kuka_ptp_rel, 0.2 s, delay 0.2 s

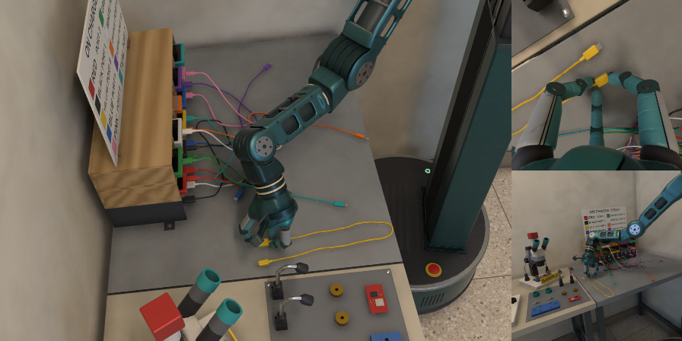R joints -52 40 50 36 -83 91, 370 453 22, 12 3 -99, 72 -69 7, 24, tips 0 -16 153, 26 15 152, -14 8 153. Torso joints 655. Base. Camera 245 1081 1058, 13 -61 -78, -99 -14 -6

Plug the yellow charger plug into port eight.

PTP_REL {A1 0.15, A2 0.27, A3 -1.00, A4 0.50, A5 0.35, A6 -0.55}
GRIP(24.1)
